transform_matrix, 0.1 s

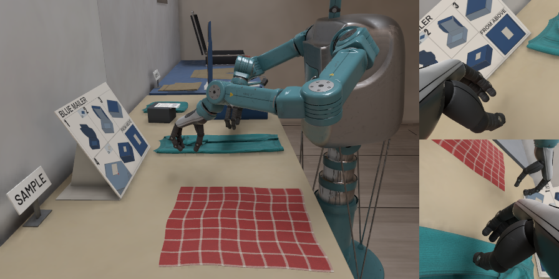R 414 41 107, 3 -8 -100, 42 90 -6, 31, tips 15 24 124, 21 70 125, 4 70 125. L 566 274 105, 4 -12 -99, -97 23 -7, 32, tips 15 -23 124, 21 -70 126, 4 -71 125. Base. Camera 451 1318 503, 4 -94 -34, -100 -4 -2
right matrix: -0.906 0.423 0.026 0.414 0.420 0.904 -0.080 0.041 -0.058 -0.062 -0.996 0.107; gripper: 0.031; thumb: 0.015 0.024 0.124; index: 0.021 0.070 0.125; middle: 0.004 0.070 0.125
left matrix: -0.238 -0.970 0.044 0.566 -0.965 0.231 -0.121 0.274 0.107 -0.071 -0.992 0.105; gripper: 0.032; thumb: 0.015 -0.023 0.124; index: 0.021 -0.070 0.126; middle: 0.004 -0.071 0.125
base: 0.000 0.000 0.000

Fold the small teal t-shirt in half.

right matrix: -0.848 0.530 0.013 0.452 0.529 0.847 -0.052 0.010 -0.038 -0.037 -0.999 0.107; gripper: 0.033; thumb: 0.015 0.023 0.124; index: 0.021 0.071 0.125; middle: 0.004 0.071 0.125
left matrix: -0.245 -0.969 0.031 0.585 -0.967 0.242 -0.084 0.244 0.074 -0.051 -0.996 0.104; gripper: 0.033; thumb: 0.015 -0.022 0.124; index: 0.021 -0.070 0.125
